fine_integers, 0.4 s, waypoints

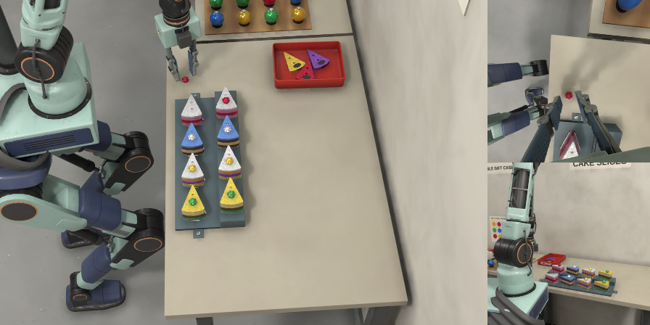R 335 76 42, 1 1 -100, 98 20 1, 33. Base. Camera 248 -1153 1365, 11 56 -82, 98 -21 -2
33502,7601,4221,19896,24290,131,3324,0,0,0

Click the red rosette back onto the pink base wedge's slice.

33512,7612,2313,19802,24373,133,3324,-10,-2,0
